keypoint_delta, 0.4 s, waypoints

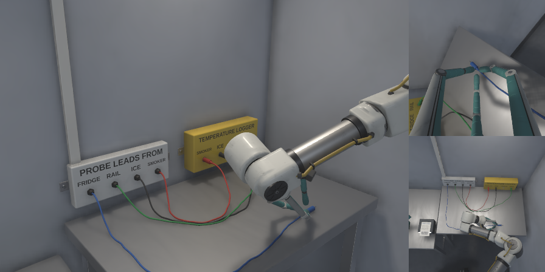R 248 463 813, 55 67 50, -49 75 -45, 13, tips 0 -13 200, 11 7 199, -11 6 199. Base. Camera 1395, 0 32 95, 100 0 0

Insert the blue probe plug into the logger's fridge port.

R512504513501496502497503498t500500500i500500500m500500500 B500499500
